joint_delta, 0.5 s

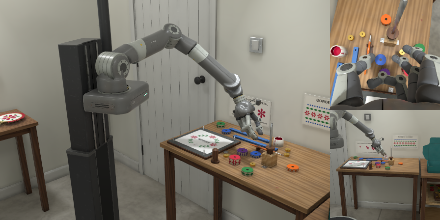R joints -75 73 -46 86 23 28 137, 632 371 134, 50 -19 -85, -35 -94 0, 45, tips 0 -39 176, 30 55 178, 0 29 178, -30 -25 119. Torso joints 920. Base. Camera 861 -1340 853, -37 87 -33, 93 38 -3

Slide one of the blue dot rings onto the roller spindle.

R500500500500500500500526t500491500i500501501m500517500r500500500 B500500500
